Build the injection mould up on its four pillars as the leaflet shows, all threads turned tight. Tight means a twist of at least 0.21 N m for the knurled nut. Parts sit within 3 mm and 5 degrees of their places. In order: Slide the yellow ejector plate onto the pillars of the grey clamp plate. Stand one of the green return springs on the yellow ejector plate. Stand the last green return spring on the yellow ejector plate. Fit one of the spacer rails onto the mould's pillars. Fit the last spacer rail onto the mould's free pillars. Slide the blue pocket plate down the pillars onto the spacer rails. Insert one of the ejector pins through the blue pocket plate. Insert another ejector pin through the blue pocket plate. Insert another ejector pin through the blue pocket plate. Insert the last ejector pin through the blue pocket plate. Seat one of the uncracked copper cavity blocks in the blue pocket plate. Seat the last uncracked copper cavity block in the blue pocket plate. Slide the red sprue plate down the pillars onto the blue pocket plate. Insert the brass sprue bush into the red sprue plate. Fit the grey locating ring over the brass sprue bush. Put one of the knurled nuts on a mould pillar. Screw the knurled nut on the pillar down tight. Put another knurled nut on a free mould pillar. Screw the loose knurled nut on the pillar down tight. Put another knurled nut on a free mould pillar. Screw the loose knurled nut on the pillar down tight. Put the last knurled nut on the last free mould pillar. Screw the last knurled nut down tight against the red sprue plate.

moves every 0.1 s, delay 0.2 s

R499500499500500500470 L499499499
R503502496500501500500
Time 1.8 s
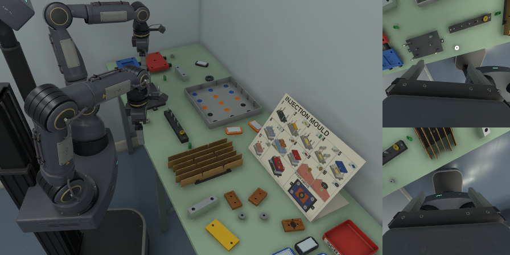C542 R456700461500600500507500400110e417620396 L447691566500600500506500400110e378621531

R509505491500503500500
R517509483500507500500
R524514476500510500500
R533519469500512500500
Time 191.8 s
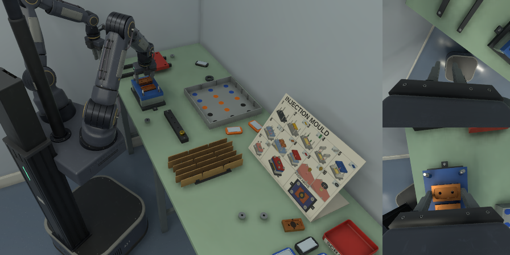C542 R437742607488595527591500542072e433633534 L373729636500600499580499440030e323629591

hold
hold
R500500499500500499510
hold
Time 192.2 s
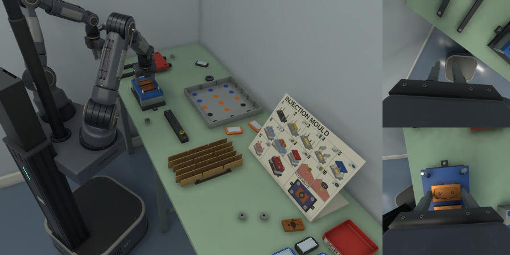C542 R437745606487595527591500542072e433634535 L372729636500600499580499440030e323629591

hold
hold
R500498499
R500492499
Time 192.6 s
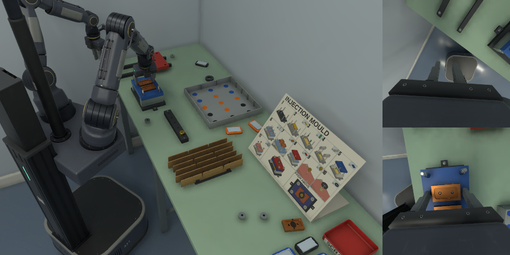C542 R437745606488596527591500542082e432634536 L373729636500600499580499440030e323629591

R500484499
R501474497500502501500
R502468495499504501500
R505468489496510501500
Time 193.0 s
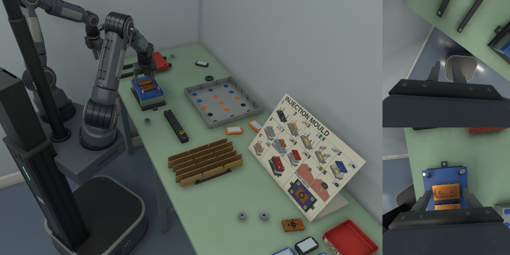C542 R437741606488596527591500542082e432633534 L373729636500600499580499440030e323629591

R508473482493517502500
R513480474490527503500
R516488468488533503500
R517491465488537501500
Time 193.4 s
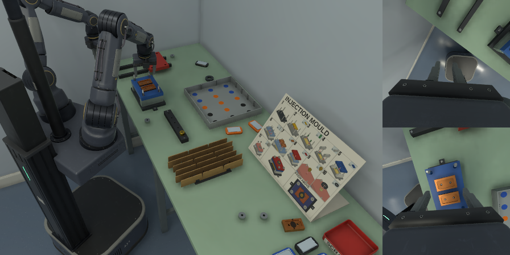C542 R440729601490597522597504523082e428628526 L372729636500600499580499440030e323629591

R517492464488538500500
R515492468490534499500e484496495
R514494472491530499500e485498498
R511498477493523499500
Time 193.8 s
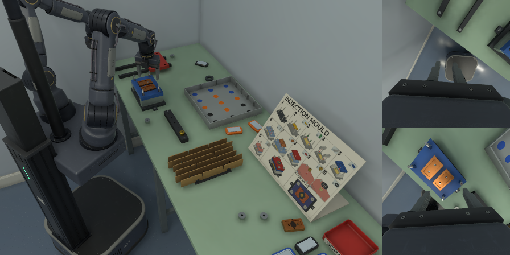C542 R447725587497600509595506470082e423624522 L372729636500600499580499440030e323629591

R509503482495518499500
R505509490497510499500
R502512495498505499500
R500508498
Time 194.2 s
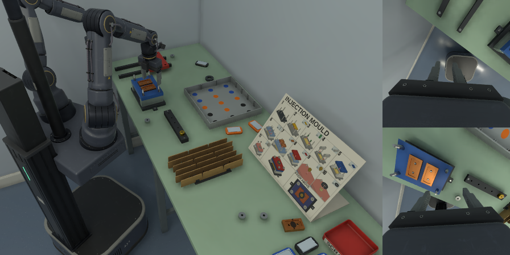C542 R451725579500600501582501442082e418623521 L373729636500600499580499440030e323629591

hold
hold
R500500499 B500501499
B504505492
B510513480
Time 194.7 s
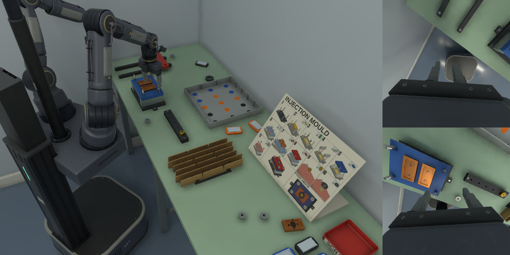C542 R451728578500600500580500440082e418624523 L373729636500600500580499440030e323629591

B518522465
B525530450
B530537439
B535542431
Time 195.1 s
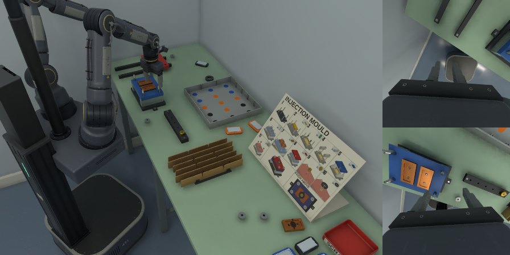C542 R453728579500600500577500436082e417625526 L378729641500600500577500436030e326629599

B537544427
B538544426
B538545425
B534541433
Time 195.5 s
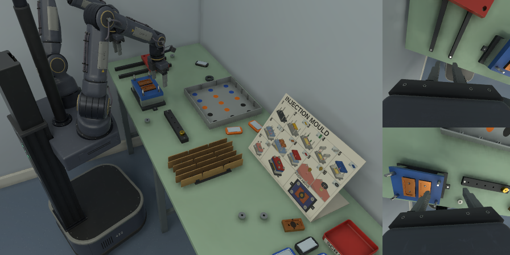C542 R461728582500600500563500423082e415625536 L398729657500600499564499423030e340629625

B530536439
B525530450
B518522464
B510513479
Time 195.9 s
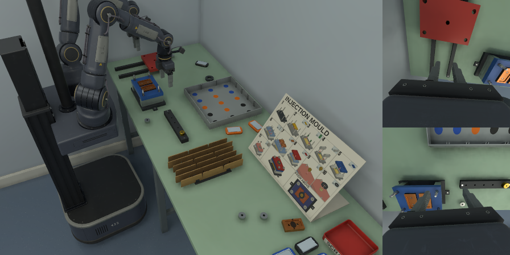C542 R469728583500600500547500412082e415624547 L423729669500600499547499412030e359629649

hold
hold
hold
hold
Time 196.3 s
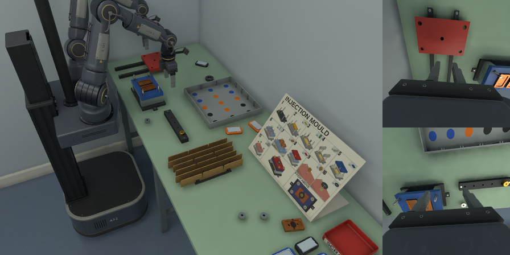C542 R472728582500600500540500408082e416624550 L433729671500600499540499408030e367629657

hold
hold
hold
R498500505500496500478 L499500503500495500530
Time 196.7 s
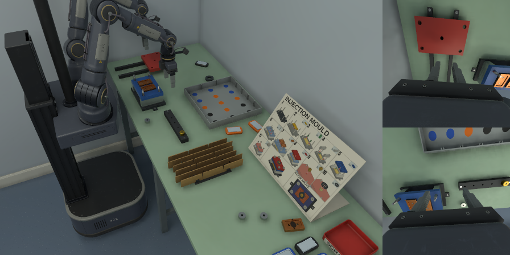C542 R472728582500600500540500409082e416624551 L432729671500600499540499409030e367629657

R496500513500491500500 L499502508500489500500
R493500523500486500500 L499503513500482500500
R491500530500482500500 L499504517500476500500
R489500539500476500500 L498505522500469500500
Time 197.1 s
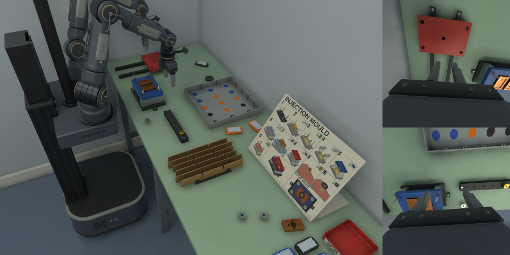C542 R472728585500600500546500411082e416625552 L432729673500600499547499412030e368629657

R487501547500472500500 L498507527500464500500
R485501554501467500500 L498508529500460500500
R484501560501463500500 L498508531501458500500
R483501562501462500500e505520532 L498507532501458501500
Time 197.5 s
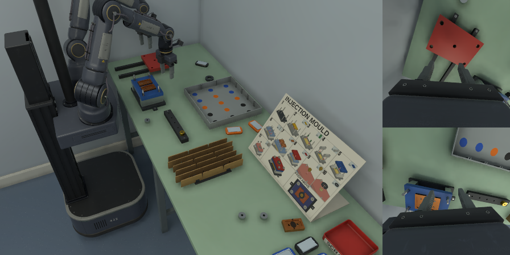C542 R468728601500600499572499431060e417628558 L432732682500600499579499439060e370630658

R482502564500461500500e504525536 L498507532500457500500
R483505562500462500500e506528535 L498507529500461500500
R484508560501463500500e508532535 L498507525501464500500
R486513554501467500500 L499508520501471500500
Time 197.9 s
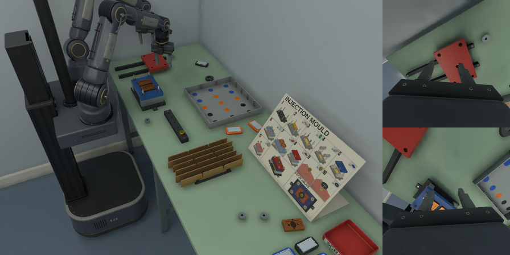C542 R461729627500600499598500478060e419636570 L432735696500600499600500496060e376634661

R488516545501472500500 L499510514500479500500
R490519536501478500500 L499512508500488500500
R493519527501483500500 L499513503
R495518515501490500500 L499508500501499500500
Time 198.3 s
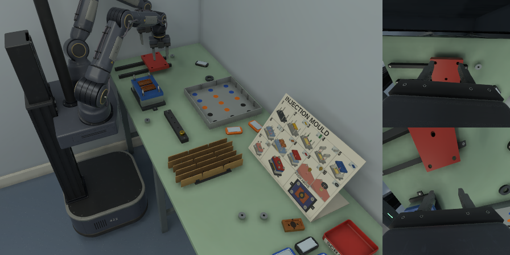C542 R455734650500600499596500526060e422649584 L431739705500600499592500538060e380637663

R498516505
R499509500
R500503499 L500499498
R500500499500500500500
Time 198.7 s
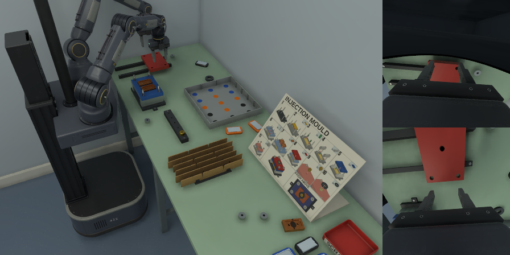C542 R453742658500600500591500542060e423658590 L431743706500600500591500542060e382639664

hold
hold
hold
hold
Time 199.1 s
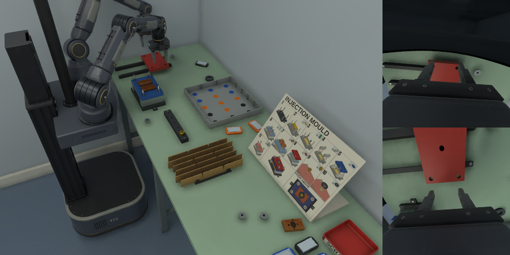C542 R454743658500600500591500542060e424659591 L431743706500600500591500542060e382639664

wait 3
R499505498 L500505498
R498512497 L500512498
R498520496 L499519497500501500500
R499522496 L499522497
R499522497 L500522497
R499520498 L500520498
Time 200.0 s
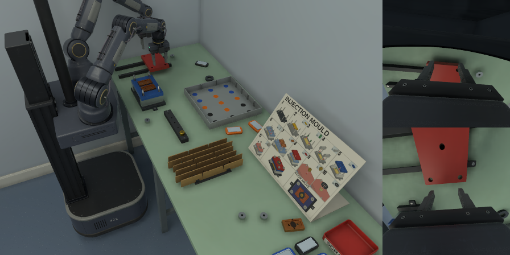C542 R453748658500600500591500542060e424660591 L431748705500600500591500542060e384641665

R499517498 L499517499
R499514499 L499513499
R498508502 L501507496
R497502504 L502502493
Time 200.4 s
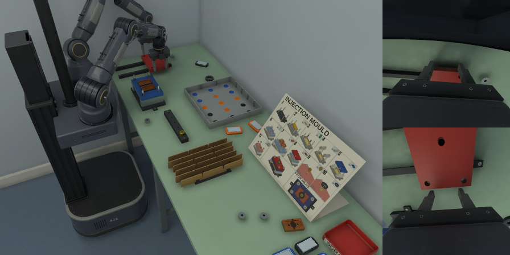C542 R453757657500600500591500542060e425663593 L431757705500600500591500541060e387645668

R496499505 L503499492
R496499505 L503499492
R495499508 L504499490
R494499510 L505499488
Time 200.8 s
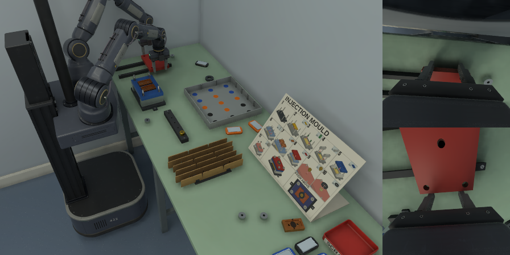C542 R453759658500600499591500542060e425665594 L432759704500600500591500541060e389645668

R493499511 L506499487
R493499510503501500500
hold
hold
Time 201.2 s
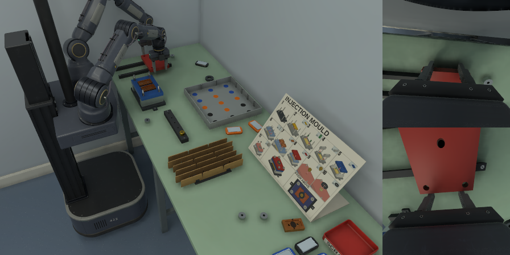C542 R453759659500600497591501542060e424667595 L432759704499600502591500542060e389645667

R493491510 L506492487
R493483510 L506483487
R493469508 L506471485
R492461505 L506464481
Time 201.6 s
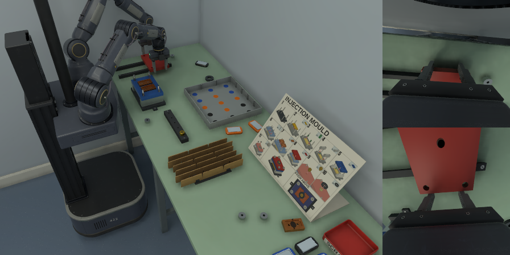C542 R453759659501600497591501542060e424667595 L432758704499600502591500542060e389645667

R492458500 L506462476
R492460496e493474487 L506464472
R492466493e493475486 L506470470
R492472492e495478486 L506475469
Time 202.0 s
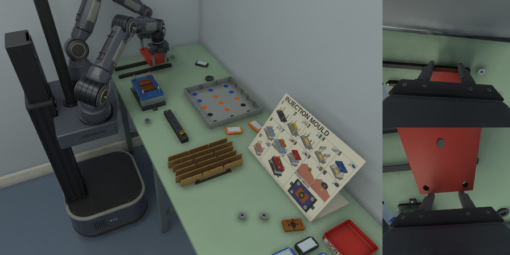C542 R453746656501600497591500542060e423659591 L432745701499600503591500542060e384638662

R492478493e497483487 L505482470
R493480494e497484487 L506484470
R492480488e496481484 L505483465
R492479481 L505482458
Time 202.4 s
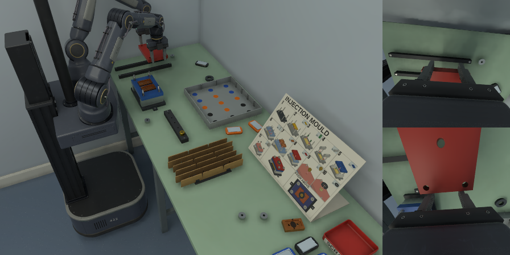C542 R453737649501600497591500542060e421649585 L431736694499600503591500542060e379632657

R492481475 L505483452
R492484473 L505486449
R492488472 L505491449
R492491471 L505494448
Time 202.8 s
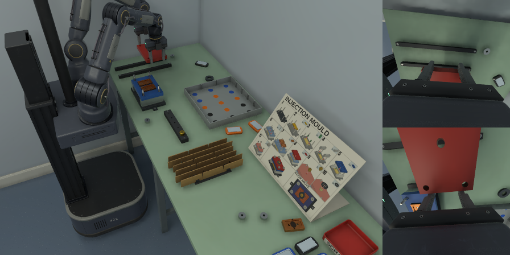C542 R452731636501600497591500542060e420640576 L431730682499600503591500542060e374628652

R492494471 L505496447
R492494472 L505496448
R492494472 L505497448
R492494472 L505496448
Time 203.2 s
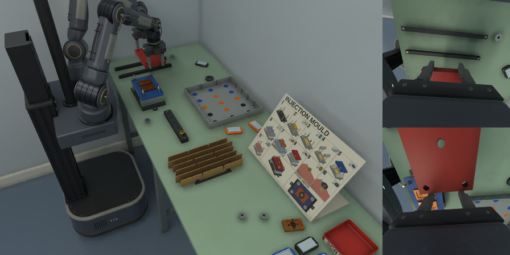C542 R452730620501600497591500542060e419631564 L431729666498600502591501542060e370625647

R492495472 L505496448
R492495471e495488473 L505496447
R493495472 L505496448e499498494
R493494473 L505495448
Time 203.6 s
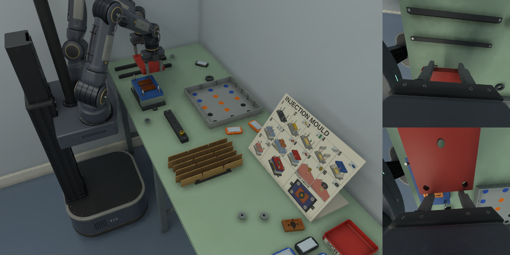C542 R451730604501600497591500542060e418626552 L430729649498600502591501541060e369623643

R493495473 L505495449
R493495473504500501500 L505496449
R493498477 L505499452
R493502483 L505503459
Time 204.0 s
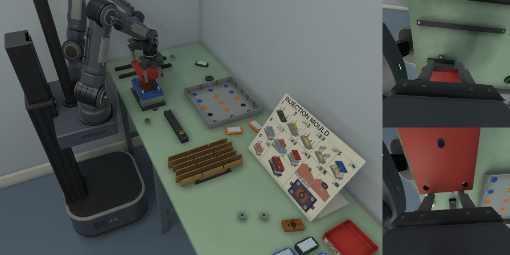C542 R451730588501600497591500542060e416622540 L430729633498600502591501541060e369622640

R494507495 L506507471
R495509504 L507509480
R495505510503500501500 L507505486
hold
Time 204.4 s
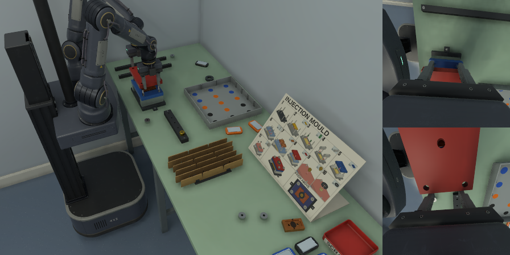C542 R450733578501600498591500542060e416621532 L429732623498600503591501542060e373622637

hold
hold
hold
hold
hold
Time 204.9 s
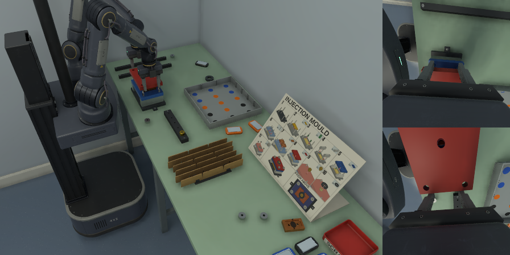C542 R450734578501600497591500542060e417621533 L429734623497600502591501542060e374623636

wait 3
R496500512 L507499488498499496500
R496503513504499500500 L508502488
R496505512 L508504488
R495504512 L507504488
R494501512 L507501488
hold
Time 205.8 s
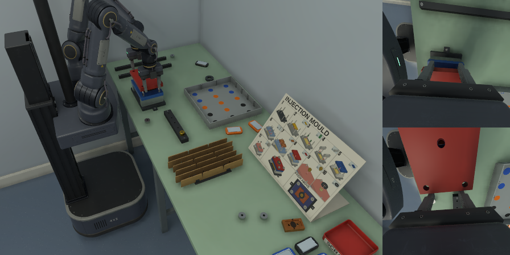C542 R451737578502600498590499543060e418622535 L429736623498600503591500542060e376623636

hold
R495501512 L507500488
R495506512 L507505488
R495509512 L507509488
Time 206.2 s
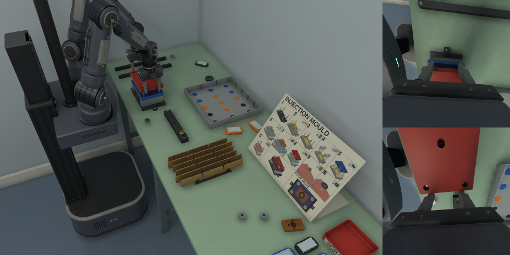C542 R451738578502600498590500543060e418622536 L429738623498600503591500542060e377623635

R495509513 L508509489
R495509513 L508508489
R496509513 L508508489
R496503513 L508503489
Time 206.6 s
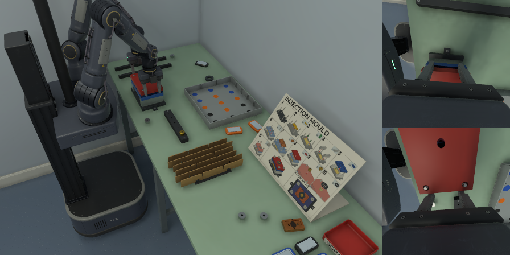C542 R450743578502600498591500542060e420623539 L429743623498600503591500542060e381624635

R496499513
hold
hold
R499499507 L505497495
R502498501 L502496501
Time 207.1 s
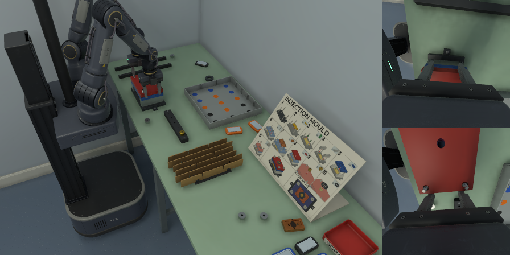C542 R450745578502600498591499542060e421624541 L429745623499600503591500542060e383625634

R505494495e500497490 L499493507
R505489489e497495485 L495489511
R502480491e492494480 L495481508
R501473494500501500500e489494477 L497474503500500500500
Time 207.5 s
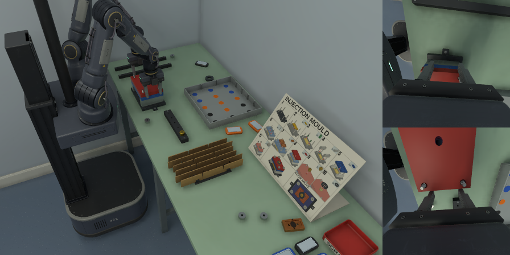C542 R452744576501600500590499543060e422623539 L429743625501600501591499542060e381625636

R503470494500505500500e488494477 L497470503500505500500
R507474489500509500484 L495471508500510500500
R512486482500515501500 L492479515500519500500
R517497474500522501500 L490487521500527500500
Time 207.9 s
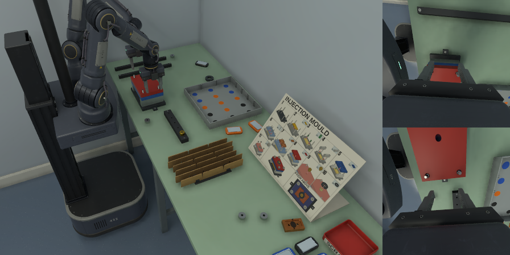C542 R453733573501600501592498539060e417621530 L428733627501600500592499538060e371622638

R522504467500528500500 L488493527501534500500
R526506461500532500500 L485494530501539500500
R529507456500537500500 L484494532500542501500
R532508452500541500500 L484494533500543501500
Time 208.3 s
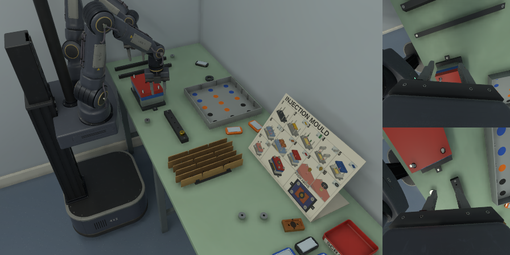C542 R461732562501600501600499506044e417620524 L424728637501600500600499498060e362622642

R534508449500543500500 L484494533501544500500
R533508451500541500500e515506507 L484494531501542500500
R530507455499537500500 L485494529500538500500
R525506462499532500500 L488496525500532500500
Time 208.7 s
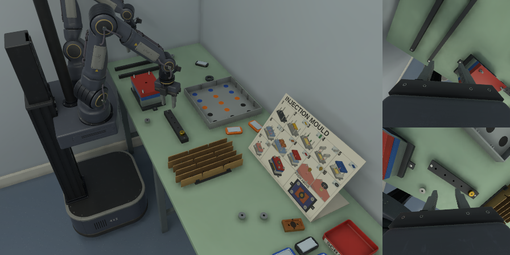C542 R475736542500600501586500449044e421622522 L417726651501600500580499440060e354622645

R521505467500528500500 L490499520501526501500
R518505472500523500500 L492504514501520501500
R513507480500516500500 L496509507500512500500
R509509486500511499500 L498512503500505500500
